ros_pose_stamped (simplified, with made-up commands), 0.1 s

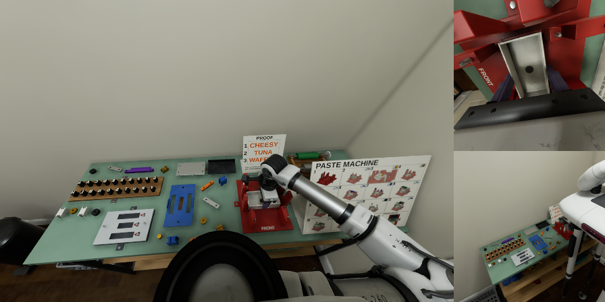R 529 -181 47, 2 -2 -100, 100 -1 2, 65. Base. Camera 249 -6 653, 68 -5 -73, -8 -100 0
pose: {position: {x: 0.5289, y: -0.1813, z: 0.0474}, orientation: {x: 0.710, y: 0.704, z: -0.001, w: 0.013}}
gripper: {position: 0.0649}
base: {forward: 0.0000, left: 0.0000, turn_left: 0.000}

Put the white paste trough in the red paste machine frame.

pose: {position: {x: 0.5289, y: -0.1813, z: 0.0525}, orientation: {x: 0.710, y: 0.704, z: -0.005, w: 0.014}}
gripper: {position: 0.0560}
base: {forward: -0.0001, left: 0.0002, turn_left: 0.000}
